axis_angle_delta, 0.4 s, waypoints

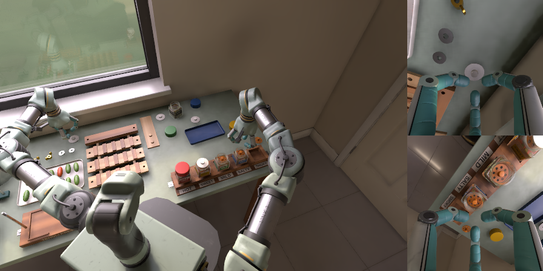R 608 -40 139, 0 -1 -100, 47 88 -1, 25, tips 0 -21 132, 17 10 132, -18 10 132. L 313 733 55, 4 4 -100, -29 96 3, 25, tips 0 21 132, 17 -10 132, -17 -10 132. Base. Camera -30 -196 929, 57 31 -76, 49 -87 1

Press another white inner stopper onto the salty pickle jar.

right position: 0.0 0.0 0.0; thumb: 0.0 0.1 0.0; index: 0.0 0.0 0.0; middle: 0.0 0.0 0.0
left position: 0.4 -0.1 -3.5; rotation: 0.99 -0.14 0.00 0.6; gripper: 2.0; thumb: 0.0 -0.2 0.0; index: -0.2 0.1 0.0; middle: 0.2 0.1 0.0
base: 0.0 0.0 0.0
